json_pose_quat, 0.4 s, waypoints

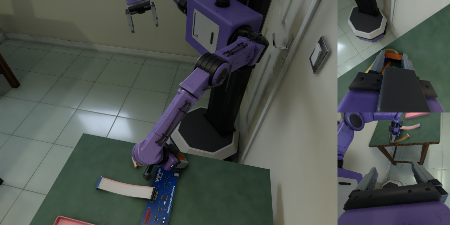R 403 -60 325, 16 78 -60, 92 -35 -21, 94. L 493 410 22, -64 -4 -77, -7 100 0, 48. Camera 752 795 805, -32 -59 -74, -88 48 0
{"right": {"position": [0.403, -0.060, 0.325], "rotation": [0.324, -0.761, -0.471, -0.306], "gripper": 0.094}, "left": {"position": [0.493, 0.410, 0.022], "rotation": [0.342, 0.033, -0.939, 0.011], "gripper": 0.048}}

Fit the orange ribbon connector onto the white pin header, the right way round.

{"left": {"position": [0.493, 0.409, 0.032], "gripper": 0.045}}
